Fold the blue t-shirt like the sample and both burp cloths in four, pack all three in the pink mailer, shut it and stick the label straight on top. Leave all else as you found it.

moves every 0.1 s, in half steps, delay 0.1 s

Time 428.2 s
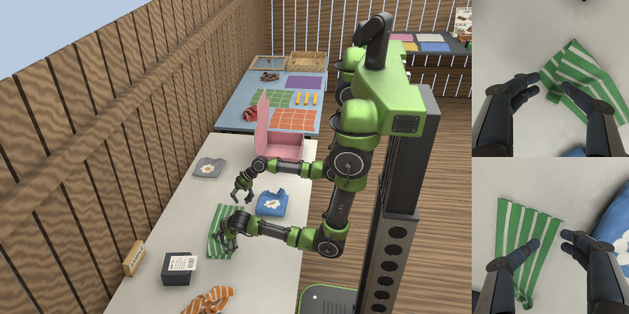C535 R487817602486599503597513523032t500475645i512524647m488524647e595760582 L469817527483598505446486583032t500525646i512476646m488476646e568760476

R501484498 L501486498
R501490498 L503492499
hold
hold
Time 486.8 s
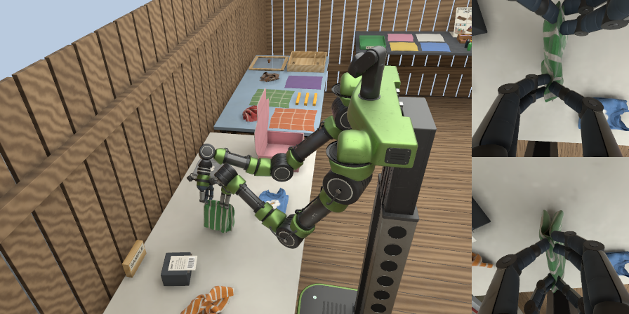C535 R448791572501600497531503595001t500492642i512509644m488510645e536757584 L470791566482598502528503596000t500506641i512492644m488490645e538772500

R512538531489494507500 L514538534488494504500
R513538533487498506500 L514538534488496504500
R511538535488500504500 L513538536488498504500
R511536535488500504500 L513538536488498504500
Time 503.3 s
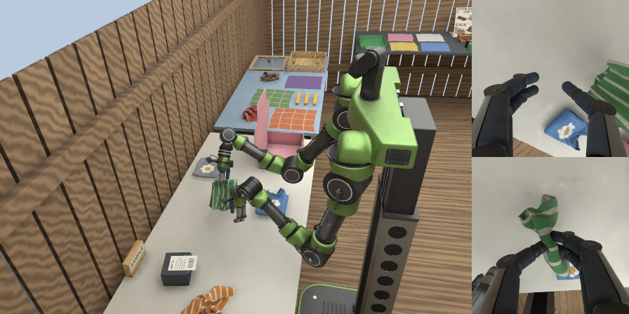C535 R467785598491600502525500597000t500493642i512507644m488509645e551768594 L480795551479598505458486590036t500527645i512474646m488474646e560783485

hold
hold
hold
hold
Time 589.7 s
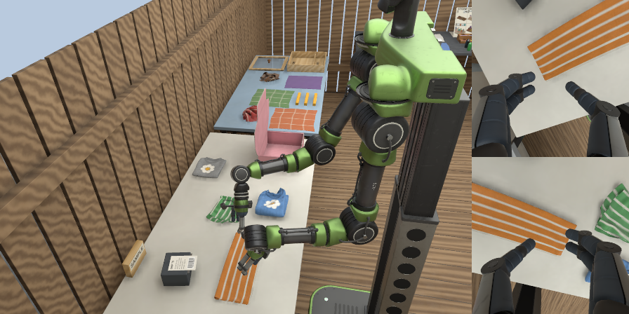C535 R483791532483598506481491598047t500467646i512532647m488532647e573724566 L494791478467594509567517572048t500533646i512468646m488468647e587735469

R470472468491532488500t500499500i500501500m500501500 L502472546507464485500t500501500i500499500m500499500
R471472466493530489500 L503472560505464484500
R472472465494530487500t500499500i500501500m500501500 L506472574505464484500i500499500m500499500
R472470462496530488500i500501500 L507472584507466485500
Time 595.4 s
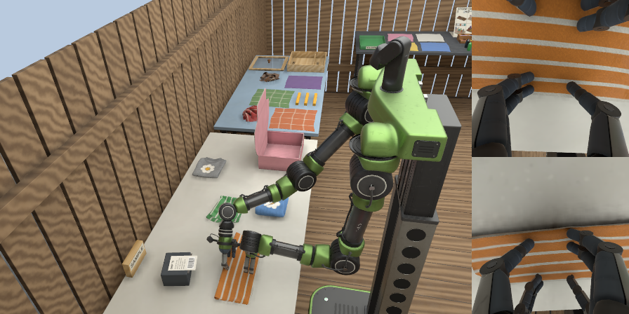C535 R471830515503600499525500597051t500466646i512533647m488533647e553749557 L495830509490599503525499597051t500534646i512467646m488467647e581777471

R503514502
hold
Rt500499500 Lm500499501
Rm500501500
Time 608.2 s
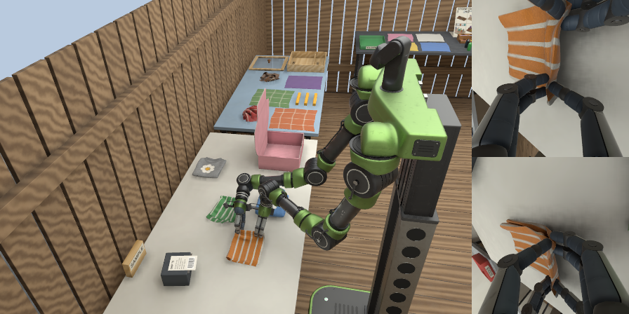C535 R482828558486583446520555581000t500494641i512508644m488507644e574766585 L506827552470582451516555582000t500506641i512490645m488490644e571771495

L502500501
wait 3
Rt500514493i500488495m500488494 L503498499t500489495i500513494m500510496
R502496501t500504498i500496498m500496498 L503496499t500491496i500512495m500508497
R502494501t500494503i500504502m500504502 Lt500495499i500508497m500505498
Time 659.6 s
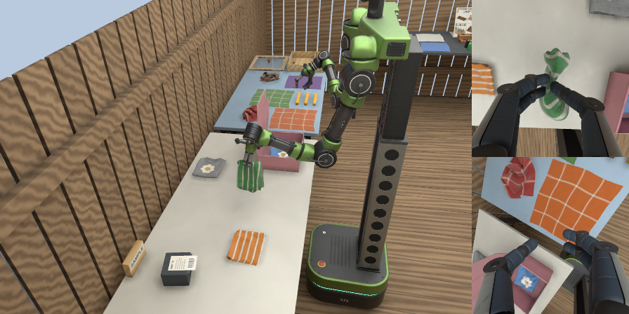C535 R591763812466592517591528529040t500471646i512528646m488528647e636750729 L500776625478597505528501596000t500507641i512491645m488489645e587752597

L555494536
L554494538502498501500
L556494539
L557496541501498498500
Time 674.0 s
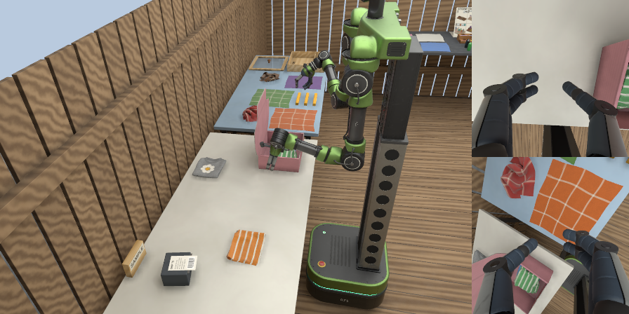C535 R591763812466592517591528529040t500471646i512528646m488528647e636750729 L526795637475597507525499597038t500528645i512473646m488473647e617755593

L467524408
L466524409
L466526409498500499500
L466526409
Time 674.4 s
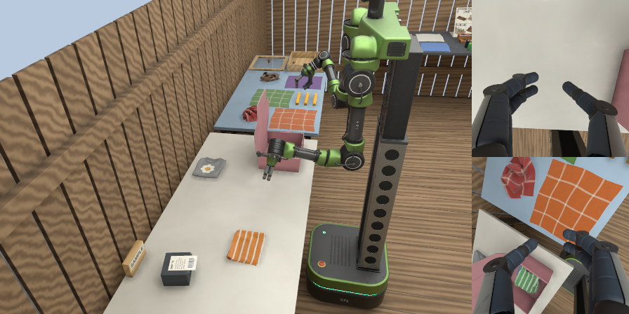C535 R591763812466592517591528529040t500471646i512528646m488528647e636750729 L520799622475597507525499597038t500528645i512473646m488473647e614755594

L466526409
L466528409
L466526409
L466528409
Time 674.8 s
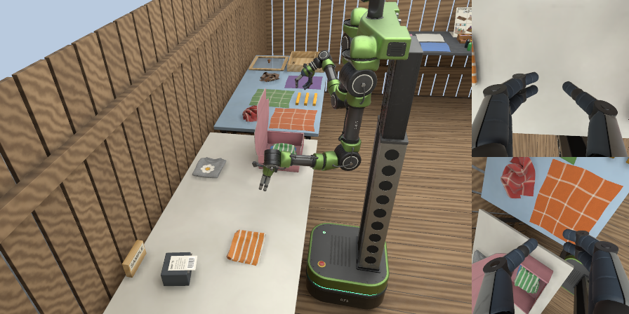C535 R591763812466592517591528529040t500471646i512528646m488528647e636750729 L515804607476597507525500597038t500528645i512473646m488473647e609755594

L466528409
L466528409
L468526410499500497500
L466526409
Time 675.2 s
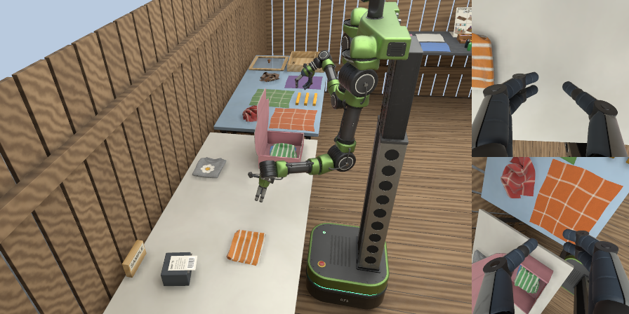C535 R591763812466592517591528529040t500471646i512528646m488528647e636750729 L509808592476597507525499597038t500528645i512473646m488473647e601754591

L466526409
L468526410
L468526410
L467526412
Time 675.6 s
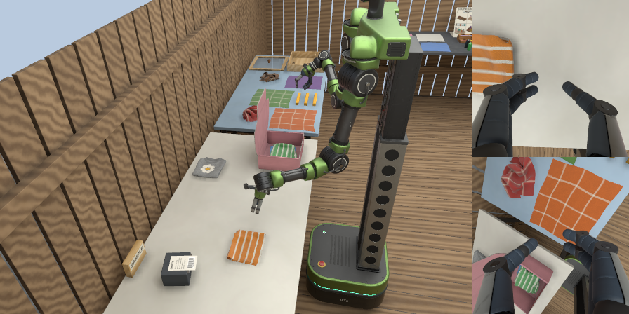C535 R591763812466592517591528530040t500471646i512528646m488528647e636750729 L503813578477597507525499597038t500528645i512473646m488473647e591752586

L467528412
L468528415
L472524427
L477518442
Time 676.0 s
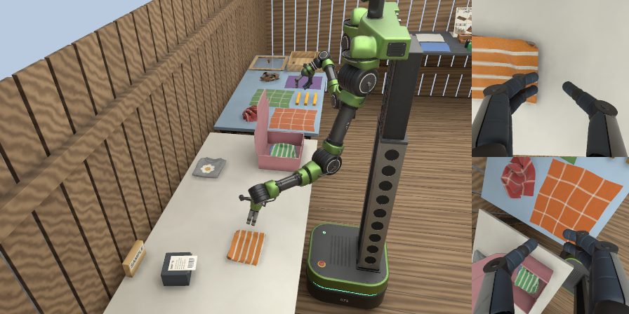C535 R591762812466592517591528530040t500471646i512528646m488528647e636750729 L498818563477597507525499597038t500528645i512473646m488473647e581748579

L488510462
hold
hold
hold
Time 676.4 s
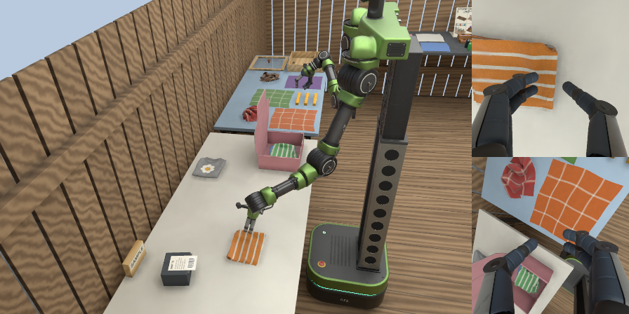C535 R591762812466592518591528530040t500471646i512528646m488528647e636750729 L495820557477597507525499597038t500528645i512473646m488473647e578747576

hold
hold
L500508500
L500516500
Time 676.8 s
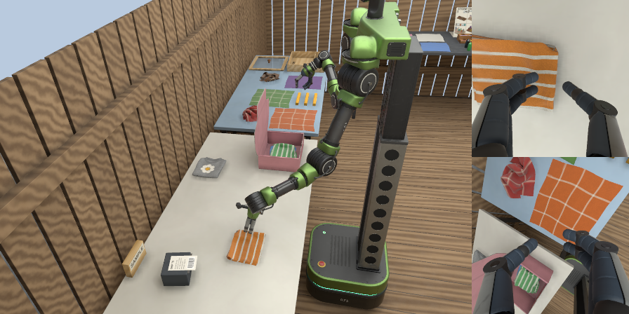C535 R591762812466592518591528530040t500471646i512528646m488528647e636750729 L495820557477597506525500597038t500528645i512473646m488473647e578747576

L500528500
L500536500499500497500
L500542500
L500542500498500496500
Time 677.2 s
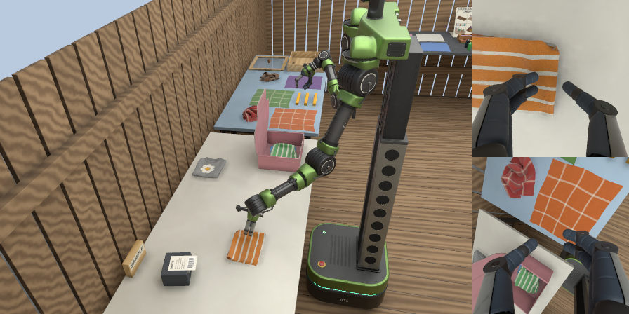C535 R591762812466592518591528530040t500471646i512528646m488528647e636750729 L495825557478597506525499597038t500528645i512473646m488473647e577746575

L500538500
L500530500499500497500
hold
L502508501
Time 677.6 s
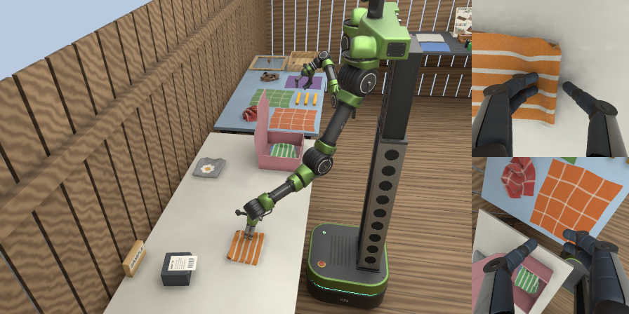C535 R591762812466592518591528530040t500471646i512528646m488528647e636750729 L495830557480598505525500597037t500528645i512473646m488474646e573744574

Lm500499501
hold
hold
L503506499t500499500i500501500
Lt500492498i500506499m500504500
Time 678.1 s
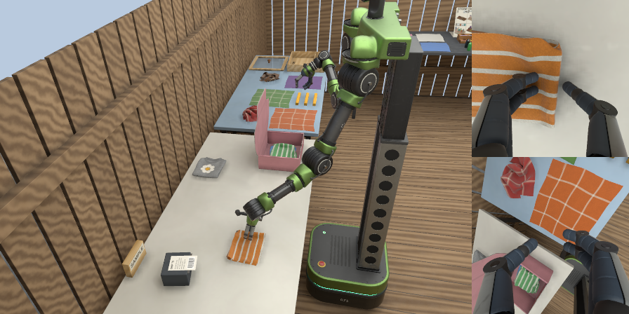C535 R591763812466592517591528530040t500471646i512528646m488528647e636750729 L495831557480598505525500597037t500528645i512474646m488474646e573744574

L502506497t500496500i500504500m500503501
L502506497t500496500i500504500
L502506497t500498501i500503500m500503501
L502506497t500497500i500504500m500503501
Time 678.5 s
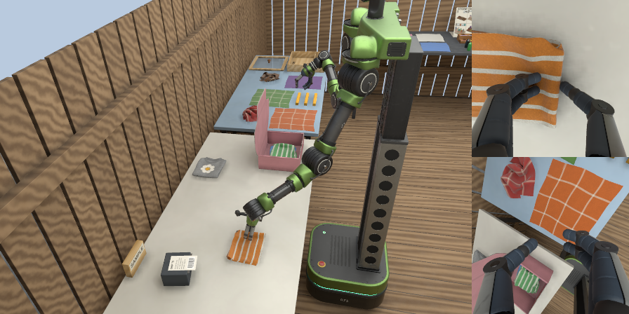C535 R591763812466592517591528530040t500471646i512528646m488528647e636750729 L495831556480598505525500597028t500523645i512478646m488477645e572744573

L502506497t500497500
L502506497t500496500i500504500m500503501
L502506497
L502506497t500496500i500504500m500502501
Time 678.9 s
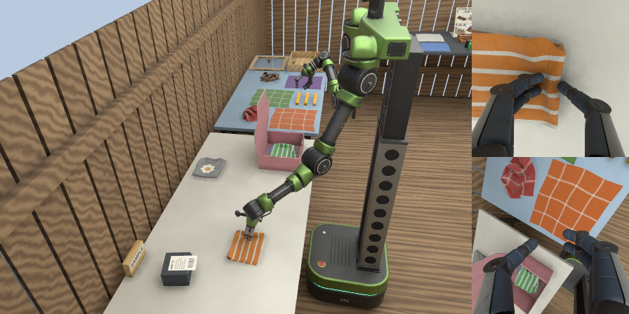C535 R591763812466592518591528530040t500471646i512528646m488528647e636750729 L494831556480598505525500597020t500518645i512483646m488480645e572743573

L502506497m500502501
L502506497t500496500i500504500m500506501
L502506497m500502501
L502506497t500496500i500504500m500505501
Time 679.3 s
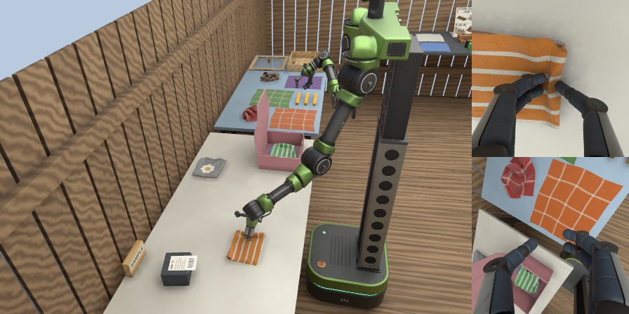C535 R591762812466592518591528530040t500471646i512528646m488528647e636750729 L494831555480598505525500597013t500515645i512486646m488484645e571743572

Li500504500m500502501
L502506497t500496500i500504500m500502501
L502508497t500496500i500504500m500497501
L502508497t500495500i500504500
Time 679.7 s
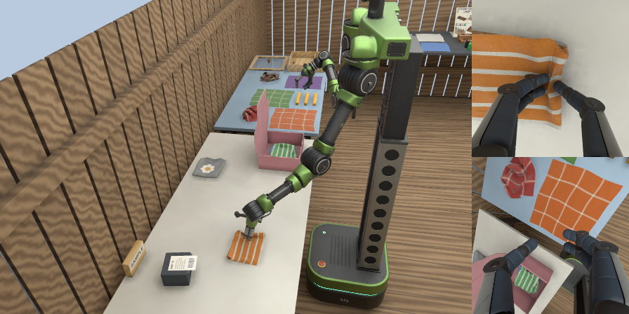C535 R591763812466592517591528529040t500471646i512528646m488528647e636750729 L494831554480598505525500597007t500512646i512490646m488486645e571742572

Lt500495500i500505500
Lt500499500i500505500
Li500505500
Li500506500
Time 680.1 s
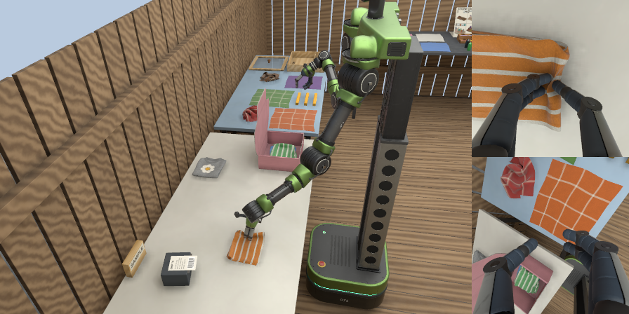C535 R591763812466592517591528529040t500471646i512528646m488528647e636750729 L494831554480598505525500597005t500512647i512494648m488485645e570742572

Lt500496499i500502499
Lt500486494i500509495m500504499
Lt500477488i500516491m500511496
Lt500473484i500520489m500516494
Lm500514495
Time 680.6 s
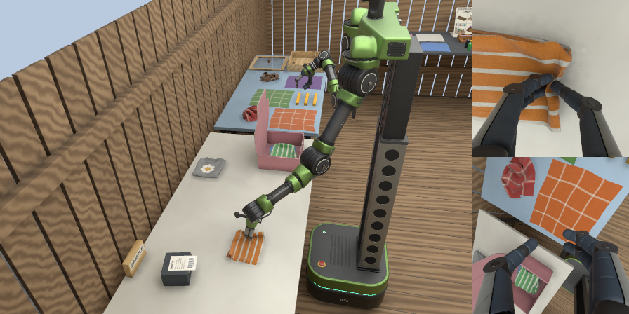C535 R591763812466592517591528529040t500471646i512528646m488528647e636750729 L494831554480598505525500597000t500508645i512494647m488488643e570742571

Lt500476486
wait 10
L503492499
L503480499
L504460500
L505444503
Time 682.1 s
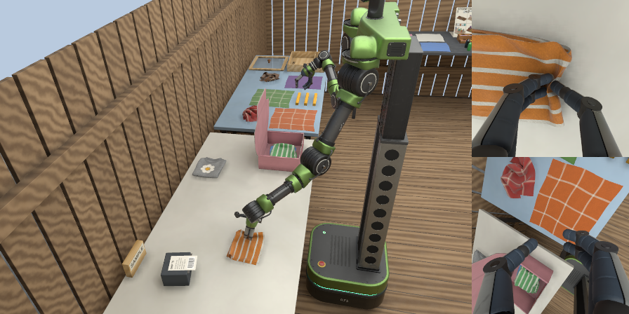C535 R591763812466592518591528530040t500471646i512528646m488528647e636750729 L494829554480598506525500597000t500508645i512494647m488489644e572743572

L507436511496498502500
L507436519495498504500
L513438529492500505500
L515440537494500506500
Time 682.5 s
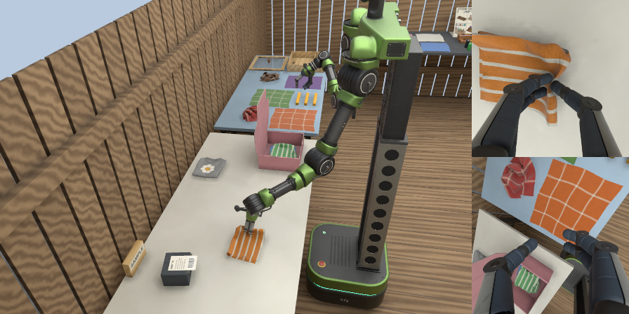C535 R591762812466592518591528530040t500471646i512528646m488528647e636750729 L494821556479598504525501597000t500508645i512494647m488489644e576746575

L516442543494500506500
L517444545494498506500
L519448546
L519450546496500502500
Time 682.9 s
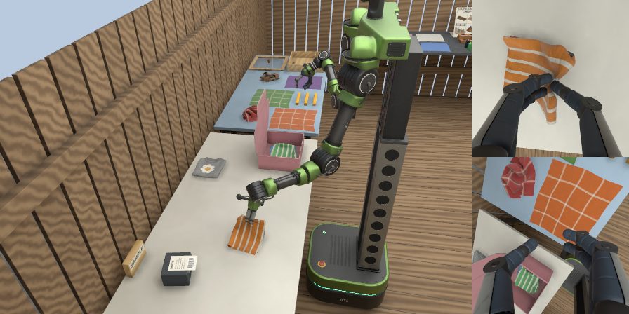C535 R591762812466592518591528529040t500471646i512528646m488528647e636750729 L497810563475597500524506597000t500508645i512494647m488489644e586750582

L519452546
L520454547
L520456547
L521456550
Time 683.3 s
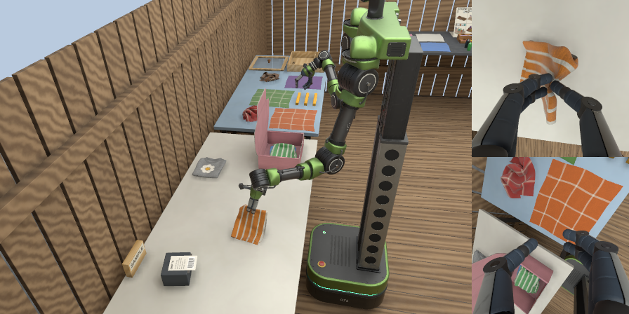C535 R591762812466592518591528529040t500471646i512528646m488528647e636750729 L500802571475597498524508597000t500508645i512494647m488489644e591752586

L523456551
L524458552
L526460553
L525462555503500499500
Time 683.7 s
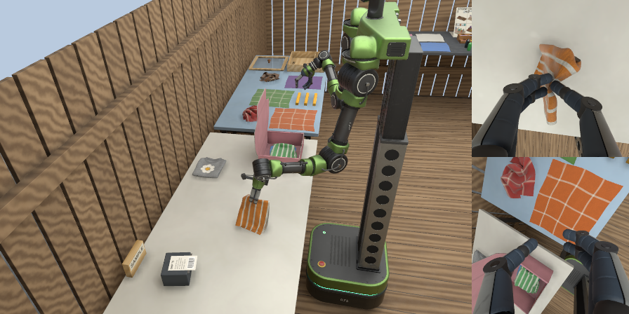C535 R591763812466592518591528529040t500471646i512528646m488528647e636750729 L503795580475597498524508597000t500508645i512494647m488489644e595753589

L527464556
L526466558
L526470558
L526472558
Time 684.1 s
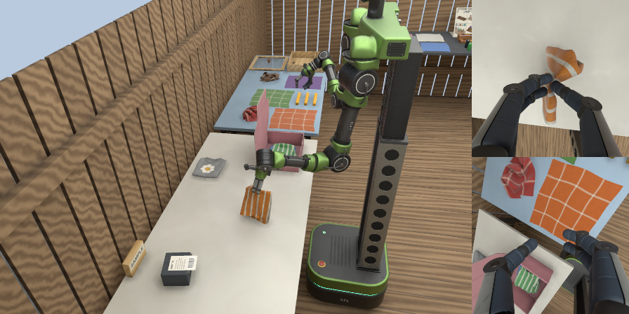C535 R591763812466592518591528529040t500471646i512528646m488528647e636750729 L507789590475597499524507597000t500508645i512494647m488489644e599754591

L527476556
L527478556503500499500
L527480556
L526482558
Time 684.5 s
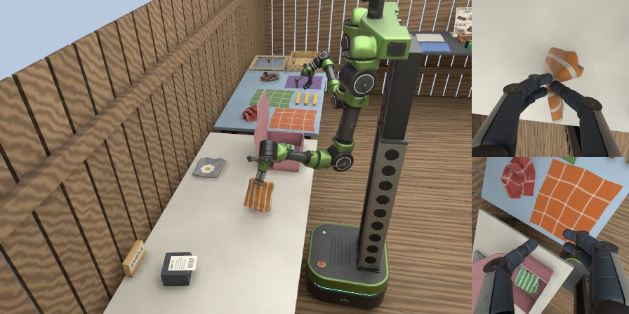C535 R591763812466592517591528529040t500471646i512528646m488528647e636750729 L511785599475597499524507597000t500508645i512494647m488489644e603754593

L526484558503500499500
L526484558504502498500
L527484559
L527486559504500498500
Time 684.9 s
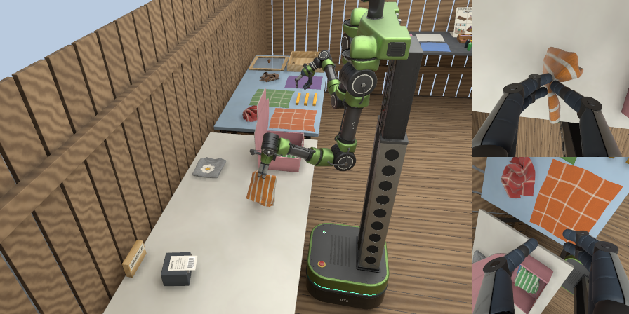C535 R591763812466592517591528529040t500471646i512528646m488528647e636750729 L515782609476597501524506597000t500508645i512494647m488489644e606755594

L526486561504500500500
L526486561504500500500
L526486561
L528488562504500498500
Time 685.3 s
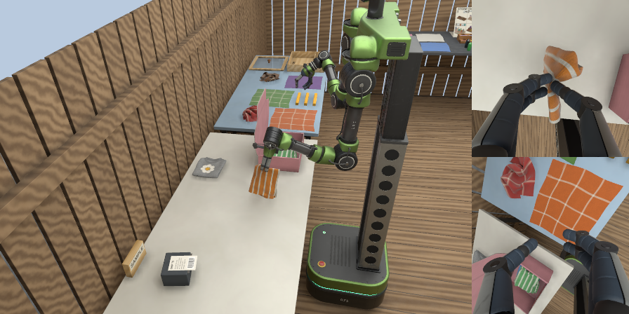C535 R591763812466592517591528529040t500471646i512528646m488528647e636750729 L519780620476597502524504597000t500508645i512494647m488489644e609755594

L528488562
L528490562504500498500
L528490562
L528492562504502498500
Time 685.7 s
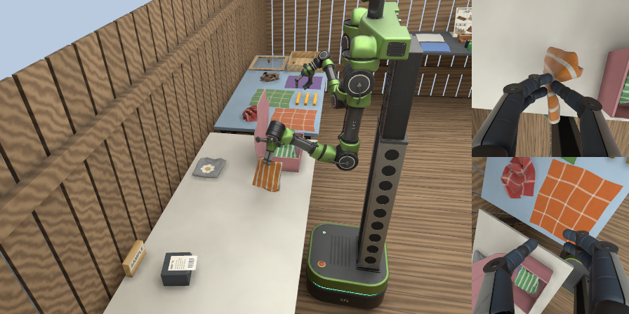C535 R591763812466592517591528529040t500471646i512528646m488528647e636750729 L523778631477597503524502597000t500508645i512494647m488489644e610755594

L529494564
L528494562
L526496553504500500500
L520498540
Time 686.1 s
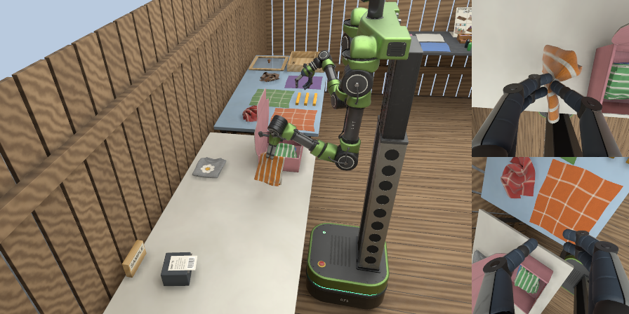C535 R591763812466592517591528529040t500471646i512528646m488528647e636750729 L528777641478597504525501597000t500508645i512494647m488489644e611755595

L513500524
hold
hold
hold
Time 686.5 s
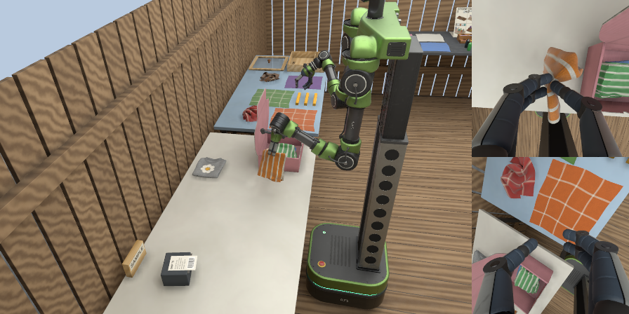C535 R591763812466592517591528529040t500471646i512528646m488528647e636750729 L529777646478597506525500597000t500508645i512494647m488489644e611755594

hold
hold
hold
hold
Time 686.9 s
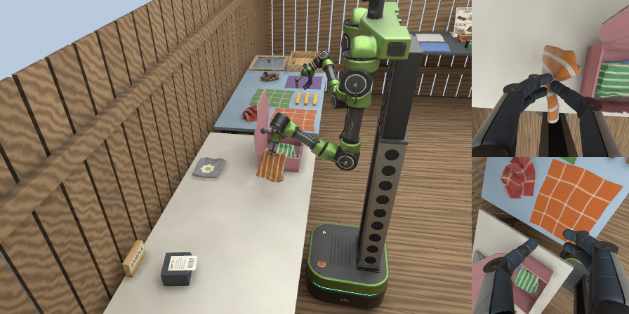C535 R591763812466592517591528529040t500471646i512528646m488528647e636750729 L529777646478597506525500597000t500508645i512494647m488489644e611755594

hold
hold
hold
hold
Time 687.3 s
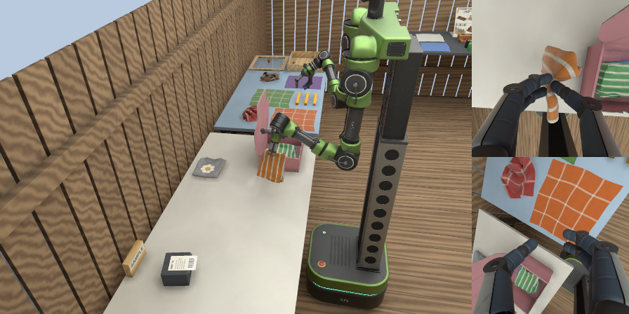C535 R591763812466592517591528529040t500471646i512528646m488528647e636750729 L529777646478597506525500597000t500508645i512494647m488489644e611755594

hold
hold
hold
hold
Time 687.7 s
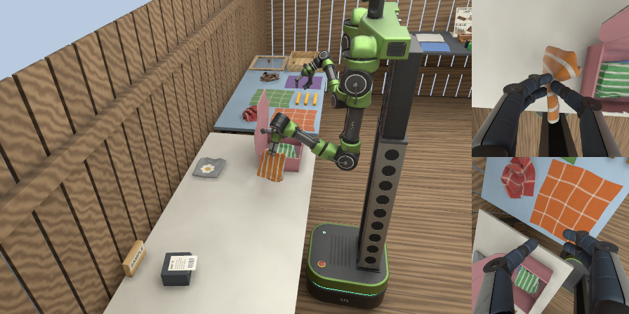C535 R591763812466592517591528529040t500471646i512528646m488528647e636750729 L529777646478597506525500597000t500508645i512494647m488489644e611755594

hold
hold
hold
hold
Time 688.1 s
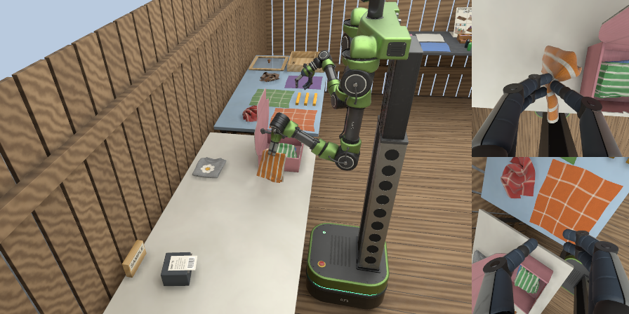C535 R591763812466592517591528529040t500471646i512528646m488528647e636750729 L529777646478597506525500597000t500508645i512494647m488489644e611755594

hold
hold
hold
hold
